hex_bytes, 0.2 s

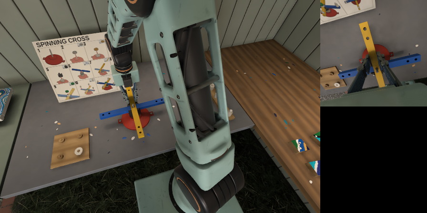R -133 549 447, -1 100 0, 95 1 30, 23. Base. Camera 647, 0 81 59, 100 0 0

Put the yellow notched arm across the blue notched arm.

7FC80C8027E78B77FBE78800800800
